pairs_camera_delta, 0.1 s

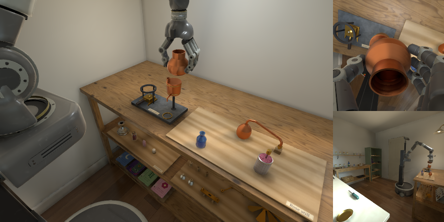R 52 -203 773, 3 80 60, 91 23 -36, 92, tips 0 -59 176, 30 48 178, 0 57 178, -30 48 178. Camera 572, -1 -80 -60

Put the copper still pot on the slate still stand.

position x=-43 y=-17 z=+24 rotation rx=-0.1 ry=-0.2 rz=+0.2 grip=-15 thumb thumb_x=+0 thumb_y=+15 thumb_z=+0 index index_x=+0 index_y=-9 index_z=-1 middle middle_x=+0 middle_y=-9 middle_z=+0 ring ring_x=+0 ring_y=-7 ring_z=+0
